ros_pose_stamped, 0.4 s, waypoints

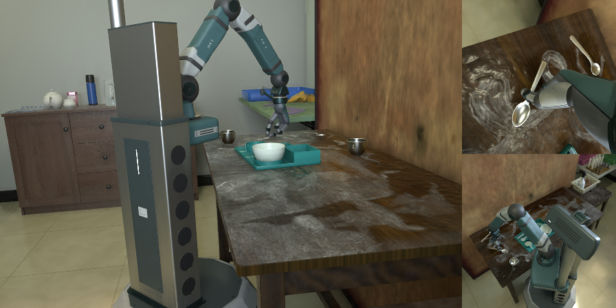R 451 -102 19, -56 23 -80, 74 -30 -61, 0, tips 50 48 117, 21 47 121, 5 41 64. Base. Camera -892 -1047 315, 73 64 -22, 65 -76 -5
pose: {position: {x: 0.4515, y: -0.1023, z: 0.0194}, orientation: {x: -0.785, y: -0.531, z: 0.179, w: 0.265}}
gripper: {position: 0.0000}
thumb: {thumb_x: 0.0504, thumb_y: 0.0479, thumb_z: 0.1168}
index: {index_x: 0.0206, index_y: 0.0475, index_z: 0.1210}
middle: {middle_x: 0.0053, middle_y: 0.0405, middle_z: 0.0641}
base: {forward: 0.0000, left: 0.0000, turn_left: 0.000}

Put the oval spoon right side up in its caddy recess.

pose: {position: {x: 0.4518, y: -0.1023, z: 0.0071}, orientation: {x: -0.785, y: -0.531, z: 0.179, w: 0.264}}
thumb: {thumb_x: 0.0504, thumb_y: 0.0489, thumb_z: 0.1168}
index: {index_x: 0.0204, index_y: 0.0479, index_z: 0.1214}
middle: {middle_x: 0.0053, middle_y: 0.0406, middle_z: 0.0642}
